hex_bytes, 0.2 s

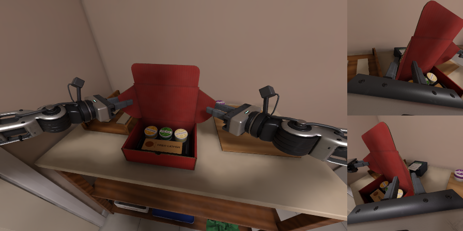R 142 230 336, -57 18 80, 81 1 58, 34. L -186 234 397, 64 18 75, 76 0 -65, 34. Base. Head 10 38. Camera 439, 0 61 79, 100 0 0

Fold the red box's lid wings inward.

80982C7D885A7FC7F3B0C8007E67DE79F7F980EB0B800800800800800
